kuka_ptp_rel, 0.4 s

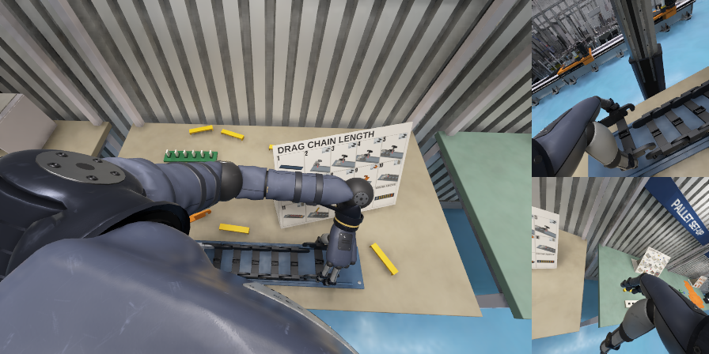R joints 88 98 -78 120 -99 65 -155, 441 -443 421, 0 0 -100, 100 0 0, 96, tips 15 -12 123, 21 106 124, 4 106 125, -13 107 122, -28 104 102. L joints 36 10 -69 83 79 -97 -80, 294 -21 102, -16 15 -98, 86 51 -6, 85, tips 15 2 124, 24 -98 125, 6 -98 125, -10 -42 56, -22 -41 51. Torso joints 923. Base. Camera 109 34 759, 43 28 -86, 55 -84 0

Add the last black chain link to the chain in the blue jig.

R: PTP_REL {A1 -0.14, A2 -0.33, A3 -0.13, A4 -0.63, A5 0.08, A6 -0.20, A7 -0.28}
L: PTP_REL {A1 0.19, A2 -0.36, A3 0.00, A4 -0.66, A5 0.06, A6 -0.09, A7 -0.17}
L: GRIP(69.9)
SET_base({forward -0.5, left 0.0, turn_left 0.20})
